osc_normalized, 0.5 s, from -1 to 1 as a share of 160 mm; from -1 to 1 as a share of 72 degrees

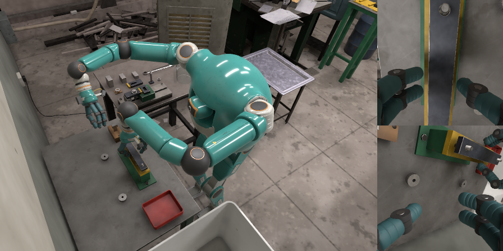R 546 -178 169, 4 67 -74, -30 71 63, 42, tips 0 -30 146, 12 29 147, -12 29 147. L 470 -7 116, 0 0 -100, 100 -2 0, 38, tips 0 28 146, 12 -27 147, -12 -27 146. Base. Camera 699 645 1033, -41 -53 -74, -83 56 5

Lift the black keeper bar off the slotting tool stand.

[0.000, 0.000, 0.000, 0.000, 0.000, 0.000, 0.34, 0.000, 0.000, 0.000, 0.000, 0.000, 0.000, 0.000, 0.000, 0.000, 0.002, 0.000, -0.018, 0.000, 0.000, 0.000, 0.69, 0.000, -0.056, 0.000, 0.000, 0.054, 0.000, 0.000, 0.053, 0.000, 0.000, 0.000, 0.000]
